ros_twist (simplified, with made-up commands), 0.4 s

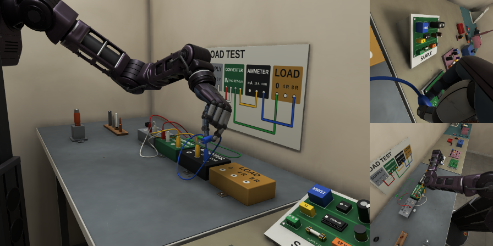R -143 -605 163, -28 26 -92, -69 -72 0, 2, tips 13 29 104, 13 49 105, 6 38 53, -9 36 48, -18 35 44. Base. Camera -805 -536 337, 98 -2 -21, -2 -100 0

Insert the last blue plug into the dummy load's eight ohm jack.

twist: {linear: {x: 0.004, y: -0.040, z: -0.006}, angular: {x: -0.46, y: -0.53, z: 0.12}}
gripper: {position: 0.000}
thumb: {thumb_x: 0.000, thumb_y: 0.003, thumb_z: 0.000}
index: {index_x: 0.002, index_y: -0.004, index_z: -0.002}
middle: {middle_x: 0.000, middle_y: 0.000, middle_z: 0.000}
ring: {ring_x: 0.000, ring_y: 0.000, ring_z: 0.000}
little: {little_x: 0.000, little_y: 0.000, little_z: 0.000}
cmd_vel: {linear: {x: -0.001, y: -0.001}, angular: {z: 0.000}}
